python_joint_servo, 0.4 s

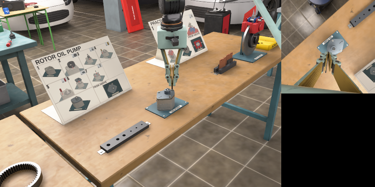R joints 31 50 88 0 42 16, 785 -450 115, 0 0 -100, 73 69 0, 4. Torso joints 164. Base. Camera 60 378 644, 66 -58 -47, -68 -73 -6
arm.servo_j([0.537, 0.879, 1.528, -0.005, 0.731, 0.278])
arm.gripper.move(0.004)
torso.move(0.164)
base.move(0.000, 0.000, 0.000)

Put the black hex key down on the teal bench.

arm.servo_j([0.540, 0.876, 1.536, -0.004, 0.727, 0.798])
arm.gripper.move(0.000)
